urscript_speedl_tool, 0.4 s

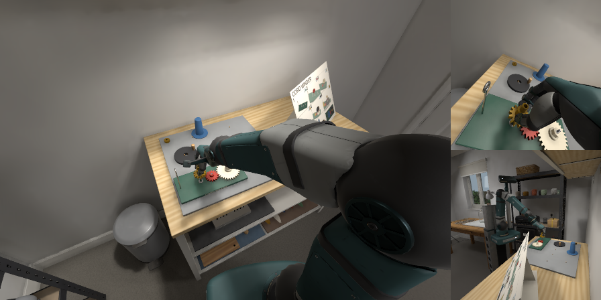R -92 532 430, -26 96 -5, -19 0 98, 14, tips 16 32 124, 24 61 125, 6 61 125. Base. Camera 630, 0 71 71, 100 0 0

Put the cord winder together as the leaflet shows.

speedl(in_tool([-0.004, 0.003, 0.006, 0.00, 0.00, 0.00]), a=5)
rq_move(255)
set_thumb([0.000, 0.000, 0.000])
set_index([0.000, 0.000, 0.000])
set_middle([0.000, 0.000, 0.000])
set_base([0.000, 0.000, 0.000])
